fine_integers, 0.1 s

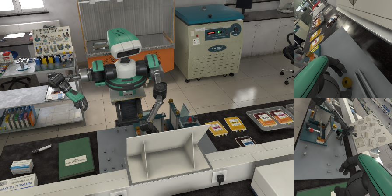R 429 -337 315, 0 1 -100, 50 87 0, 35, tips 15 22 125, 24 71 125, 7 72 125, -10 40 66, -21 39 59. L 633 144 40, 0 0 -100, 0 -100 0, 41, tips 15 -19 124, 23 -75 126, 7 -75 125, -10 -40 66, -22 -39 59. Base. Camera 1816 -171 1187, -84 15 -52, 21 98 -4
42891,-33712,31505,-8139,-30298,-67,3472,1527,2182,12470,2379,7149,12516,665,7158,12550,-961,3992,6587,-2145,3874,5920,63315,14432,4037,-31396,-57,-40,4105,1511,-1871,12432,2350,-7498,12561,664,-7454,12542,-988,-4040,6613,-2151,-3871,5942,0,0,0

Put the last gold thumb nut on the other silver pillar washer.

42914,-33730,31469,-8138,-30297,-70,3493,1534,2191,12471,2380,7132,12513,659,7185,12478,-967,4027,6579,-2094,3911,5847,63357,14437,2985,-31395,-58,-63,3396,1511,-2371,12432,2350,-7048,12561,664,-7054,12542,-988,-4039,6619,-2115,-3884,5875,-13,3,1
